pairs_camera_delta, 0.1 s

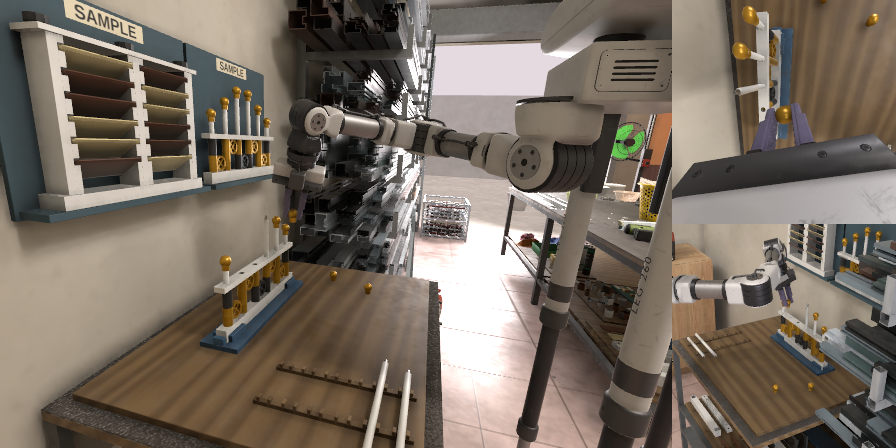R -102 -27 803, -20 87 45, 98 21 5, 21. Base. Camera 447, 4 -97 -24

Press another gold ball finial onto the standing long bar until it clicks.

position x=+16 y=-25 z=+4 rotation rx=-0.7 ry=+10.3 rz=+2.1 grip=-21 | base forward=+0 left=+0 turn_left=+0.0
